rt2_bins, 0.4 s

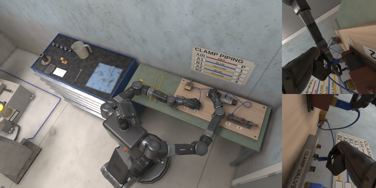R 726 -279 89, 94 14 -31, -8 97 22, 0, tips 16 41 106, 19 50 108, 7 45 62, -10 43 56, -22 42 50. L 568 -230 99, 94 -31 -17, 29 95 -11, 0, tips 17 -42 108, 19 -55 109, 6 -45 63, -10 -43 56, -22 -42 51. Base. Camera -91 -534 1594, 25 42 -87, 66 -73 -16

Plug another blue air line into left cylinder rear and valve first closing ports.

0 130 127 125 128 128 128 254 128 128 128 128 128 128 128 128 128 128 128 128 128 128 128 130 128 127 128 128 128 255 128 128 128 128 128 128 128 128 128 128 128 128 128 128 128 128 128 128
